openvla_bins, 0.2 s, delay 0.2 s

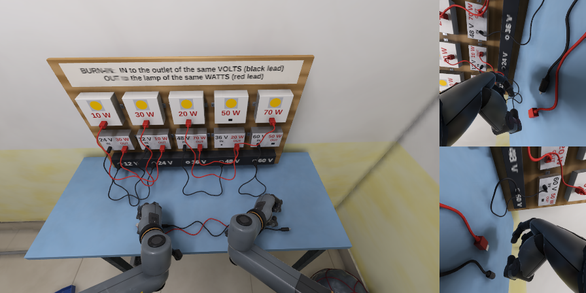R 202 236 695, 71 47 53, 15 -83 53, 15, tips 17 25 107, 26 68 109, 6 44 75, -13 40 67. L -266 255 681, -67 35 65, -9 83 -54, 15, tips 17 -25 108, 26 -68 109, 6 -44 75, -13 -40 66. Base. Camera 726, 0 -70 -72

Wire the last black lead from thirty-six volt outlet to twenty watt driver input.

122 130 131 128 128 128 40 128 128 128 128 128 128 128 128 128 128 128 128 123 130 130 128 136 137 41 128 128 128 128 128 128 128 128 128 128 128 128 128 128 128
